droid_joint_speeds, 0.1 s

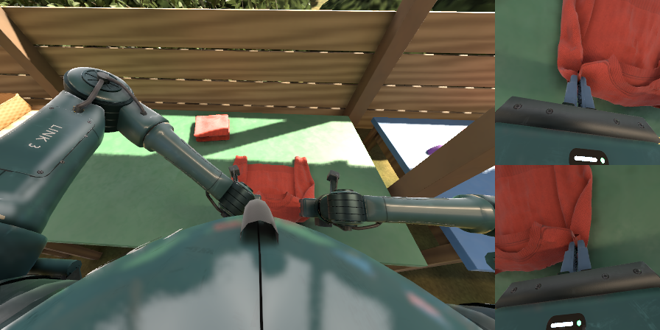R joints 59 56 -100 136 -151 78 -90, 334 -187 67, 38 -1 -92, -1 -100 0, 4. L joints 90 11 -126 122 -131 71 -55, 336 33 67, 37 0 -93, -1 -100 0, 4. Torso joints 452. Base. Head 3 52. Camera 105 4 574, 62 3 -78, 5 -100 0

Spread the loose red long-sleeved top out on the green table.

[-0.13, -0.03, -0.08, -0.01, -0.15, -0.01, 0.08, 0.97, -0.12, -0.06, -0.07, -0.02, -0.07, 0.03, 0.08, 0.99, 0.000, 0.000, 0.000, 0.00, 0.00, 0.00]
